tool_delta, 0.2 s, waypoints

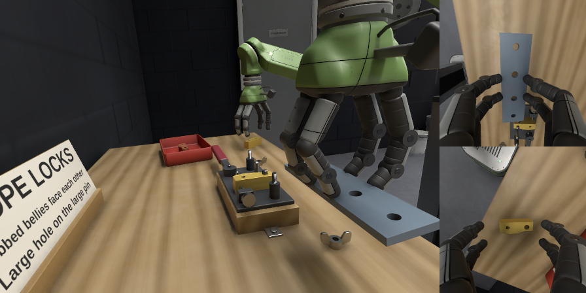R 108 178 843, 0 100 0, -73 0 -68, 97, tips 18 -57 147, 18 57 147, -18 56 147, -18 -56 147. L 125 112 245, 0 100 0, -98 0 -18, 33, tips 19 24 145, 18 -25 146, -18 -25 146, -18 27 146. Base. Camera 1100, -2 27 96, 100 7 0

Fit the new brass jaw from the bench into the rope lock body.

R517507536500501500501t500499500i500499500m500500500r500500500 L500501499500500500485t500467482i500542480m500542479r500451467 B500500500
